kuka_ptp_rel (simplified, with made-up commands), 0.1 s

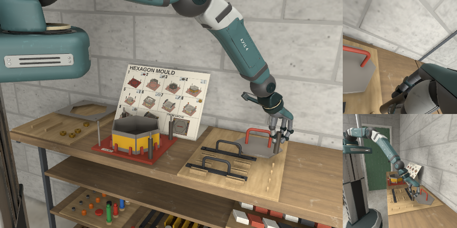R joints -4 88 51 4 0, 774 60 122, 0 0 -100, 100 6 0, 10, tips 15 33 125, 21 58 126, 4 57 125. Torso joints 965. Base. Camera 89 -681 553, 34 87 -35, 94 -35 3

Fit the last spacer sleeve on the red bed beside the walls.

PTP_REL {A1 -0.08, A2 -3.29, A3 4.01, A4 -0.99, A5 -0.32}
GRIP(0.0)
SET_thumb({thumb_x 0.0, thumb_y 0.0, thumb_z -1.0})
SET_middle({middle_x -0.3, middle_y -1.2, middle_z -1.3})
